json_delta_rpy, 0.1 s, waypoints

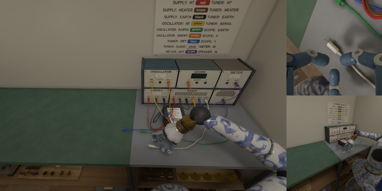R 372 85 46, 2 57 -82, -2 -82 -57, 21, tips 0 -18 132, 16 9 132, -16 10 132. Base. Head 1 39. Camera 26 153 622, 78 2 -63, 2 -100 0

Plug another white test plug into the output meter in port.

{"arm": {"position": {"x": 0.0, "y": -0.3, "z": 0.7}, "rotation": {"roll": 0.0, "pitch": 0.0, "yaw": 0.1}, "grip": 0.11, "thumb": {"thumb_x": 0.0, "thumb_y": 1.0, "thumb_z": 0.3}, "index": {"index_x": -1.3, "index_y": -0.5, "index_z": 0.8}, "middle": {"middle_x": 1.5, "middle_y": -1.6, "middle_z": 0.8}}, "base": {"forward": 0.0, "left": -0.4, "turn_left": 0.0}, "head": {"pan": 0.0, "tilt": 0.1}}
